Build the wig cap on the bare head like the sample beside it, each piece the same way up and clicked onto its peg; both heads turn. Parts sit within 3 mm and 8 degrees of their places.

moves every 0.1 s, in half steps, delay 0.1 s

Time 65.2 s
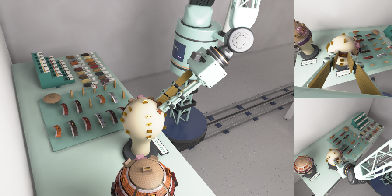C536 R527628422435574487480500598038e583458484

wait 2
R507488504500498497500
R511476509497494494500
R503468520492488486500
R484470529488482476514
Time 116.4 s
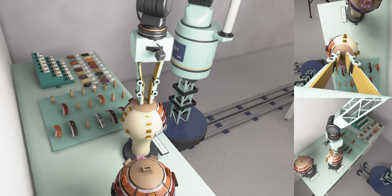C536 R509621419500600500403500476022e540453497

R500500500500556500500
R500500500500572500500
R500500500500580500500
R500500500500582500500
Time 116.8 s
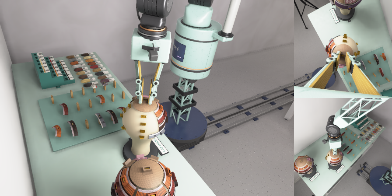C536 R509621419500600500402500519022e540453497

R500500500500582500500
R500500500500582500500
R500500500500582500500
R500500500500582500500
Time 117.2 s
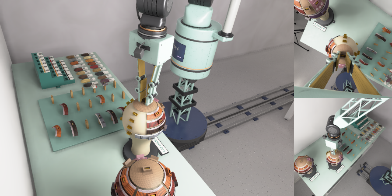C536 R509621419500600500430500572022e540453497

R500500500500582500500
R500500500500582500500
R500500500500582500500
R500500500500582500500
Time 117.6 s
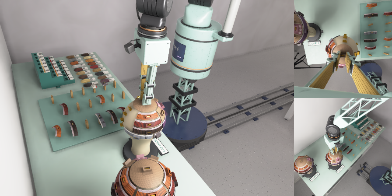C536 R509621419500600500484500599022e540453497

R501500499500582500500
R501500499500582500500
R501500499500582500500
R500500500500582500500
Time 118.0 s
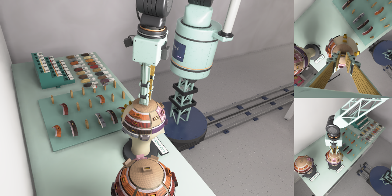C536 R509621419500600500543500590022e540453497

R500500500500582500500
R501500499500582500500
R501500499500582500500
R501500499500580500500
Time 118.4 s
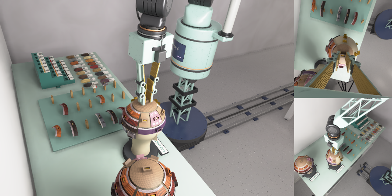C536 R509621419500600500587500549022e540453497

R500500497500566500500
R500500497500548500500
R500500497500526500500
hold
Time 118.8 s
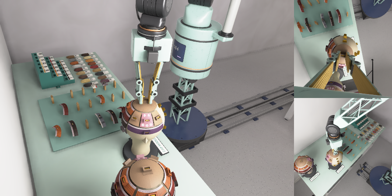C536 R509621419500600500600500508022e540453497

hold
R500502497500500500516
R500504497
hold
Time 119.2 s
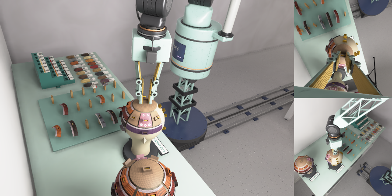C536 R509621419500600500600500507027e540453497

R500504500
hold
hold
hold
